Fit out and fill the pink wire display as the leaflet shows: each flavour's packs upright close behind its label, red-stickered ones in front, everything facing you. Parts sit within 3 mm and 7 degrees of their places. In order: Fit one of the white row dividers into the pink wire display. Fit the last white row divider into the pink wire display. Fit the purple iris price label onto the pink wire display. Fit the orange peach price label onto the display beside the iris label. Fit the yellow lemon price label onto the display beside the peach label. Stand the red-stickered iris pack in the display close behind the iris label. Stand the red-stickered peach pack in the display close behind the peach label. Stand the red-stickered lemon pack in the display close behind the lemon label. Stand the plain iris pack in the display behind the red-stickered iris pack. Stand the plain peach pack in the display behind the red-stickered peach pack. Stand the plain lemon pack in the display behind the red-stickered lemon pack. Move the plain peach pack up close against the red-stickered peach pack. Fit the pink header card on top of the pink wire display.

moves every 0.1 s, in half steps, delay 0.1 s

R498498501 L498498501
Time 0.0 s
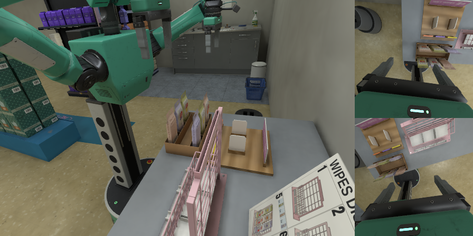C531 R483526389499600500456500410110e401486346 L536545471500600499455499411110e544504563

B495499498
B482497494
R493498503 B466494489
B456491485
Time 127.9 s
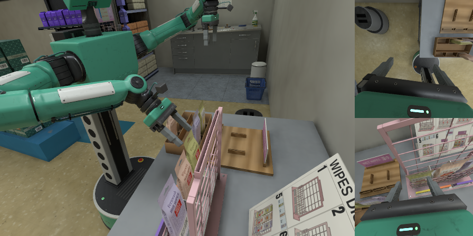C531 R499588373566570472458503409071e386537336 L540544511500600500450500413110e515519596

R504486531514530512500
R504488531514530512496
R504488531515532511500
R504488531515532511496
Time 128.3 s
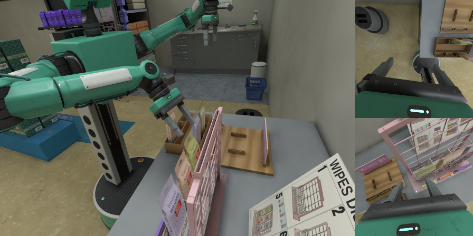C531 R500586380552578466439506421063e400534339 L540544511500600500450500413110e515519596

R504486531517530508500
R504486531516530506496
R504486531518530506500
R505486533518530506496
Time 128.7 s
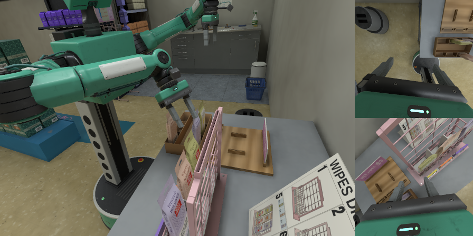C531 R502583387538586465422510438055e411532343 L540544511500600500450500413110e515519596

R505486533519532505500
R505488533519532503497e534492518
R503488533518530501500
R503486533518530501500
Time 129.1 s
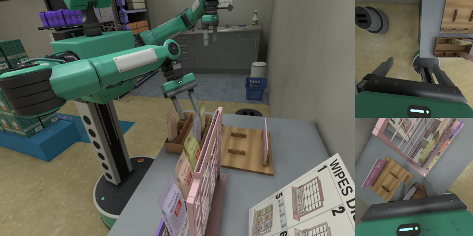C531 R503581394527591470409514460048e419530347 L540544511500600499450499413110e515519596

R506486534520530500500
R508486534519530498500
R506488534518530497500
R504490535518530497500
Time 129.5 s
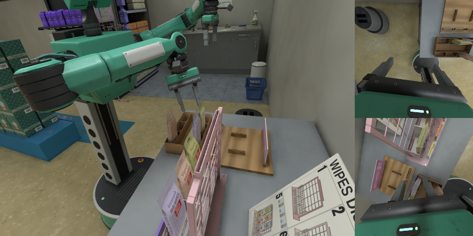C531 R505578401521595477403517484048e424530350 L540544511500600499450499413110e515519596

R505492537517530495500
R507498536519530494500
R506506534518530492500
R504516531516530491500
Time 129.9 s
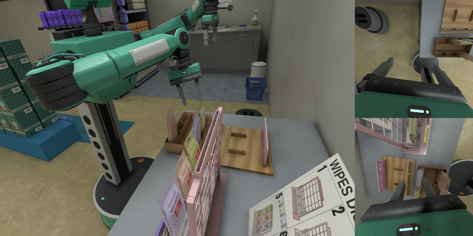C531 R507577409519597486403521508048e428532353 L540544511500600499450499413110e515519596

R501528523514526492500
R500538515512522493500
R498536505508514494500
R498530501
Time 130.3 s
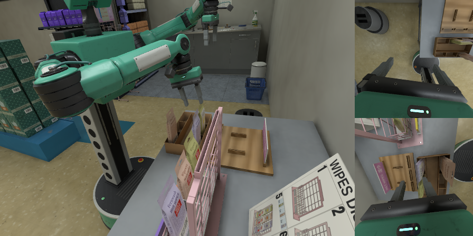C531 R508583415522597492408524530048e430537353 L540544511500600499450499413110e515519596

R497516499
R498504501500500500500
hold
hold
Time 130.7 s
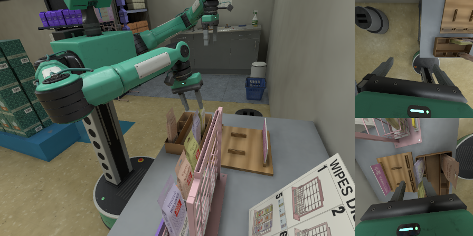C531 R508587415523597493409524533048e429539352 L540544511500600499450499413110e515519596

hold
hold
R497498497
hold
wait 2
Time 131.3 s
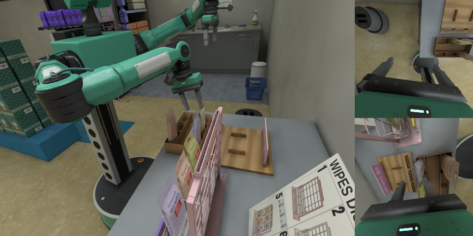C531 R508587415523597493409524533048e429539352 L540544511500600499450499413110e515519596

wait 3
R497510499
R498524501
R498544501
R498558501
